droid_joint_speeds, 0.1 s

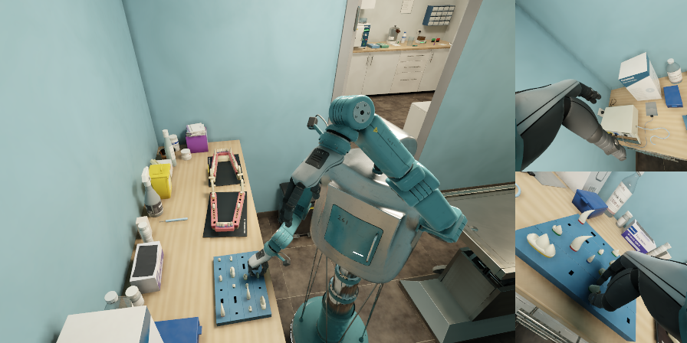R joints -7 13 -15 123 -20 -89 52, 358 -263 43, -1 0 -100, 80 -60 0, 11, tips 16 29 124, 15 66 125, 7 43 74. L joints 139 -15 -66 19 71 -102 33, 485 -5 693, 8 0 -100, -100 0 -8, 96, tips 15 12 123, 21 -106 124, 4 -106 125. Torso joints 488. Base. Camera 873 234 1108, -59 -56 -58, -69 73 -1

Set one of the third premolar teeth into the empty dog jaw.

[-0.02, 0.00, 0.00, -0.05, -0.01, 0.06, 0.02, 0.88, 0.000, 0.000, 0.000, 0.000, 0.000, 0.000, 0.000, 0.000, 0.000, 0.00, 0.00, 0.00, 0.00, 0.00, 0.00, 0.00, 0.00, 0.000, 0.000, 0.000, 0.000, 0.000, 0.000, 0.000, 0.000, 0.000, 0.000, 0.000, 0.000, 0.00]
